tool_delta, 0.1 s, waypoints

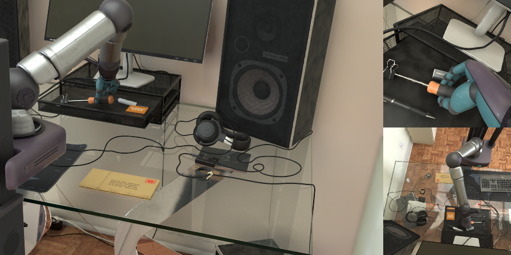R -295 701 1861, -26 97 4, 14 0 99, 22, tips 15 26 124, 24 62 125, 7 64 126, -10 43 56, -22 42 51. Camera 796, 3 39 92, 100 -9 0

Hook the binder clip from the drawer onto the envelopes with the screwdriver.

R501500500500500500486t502528490i497486495m499485494r500499500l501499501
